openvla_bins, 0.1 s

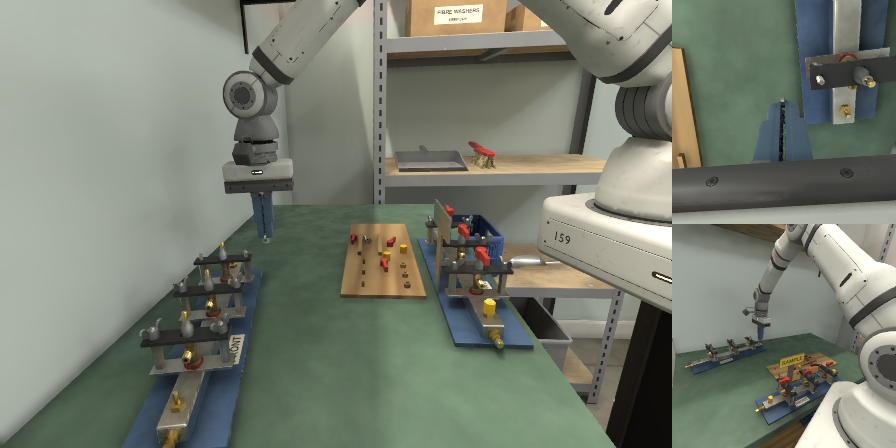R -126 10 626, 4 95 32, -100 6 -6, 2. Base. Camera 320, -3 -95 -31

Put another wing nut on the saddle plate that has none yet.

122 128 124 127 127 128 0 128 128 128
